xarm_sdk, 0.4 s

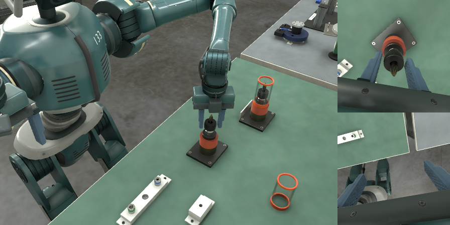R 258 -282 343, 0 0 -100, 0 -100 0, 110. L 376 221 121, 0 0 -100, 78 62 0, 44. Base. Camera 707 -419 767, -46 61 -65, 80 60 0
right.set_servo_cartesian([257.5, -282.0, 342.9, -179.9, 0.0, 0.0])
right.set_gripper_position(850)
left.set_servo_cartesian([376.4, 221.2, 121.4, 179.9, -0.2, 128.6])
left.set_gripper_position(344)
base.move(0.0, 0.0, 0.0)

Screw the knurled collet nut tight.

right.set_servo_cartesian([257.3, -281.9, 342.9, -179.9, 0.0, 0.0])
left.set_servo_cartesian([376.4, 221.2, 120.8, 179.9, -0.2, 180.8])
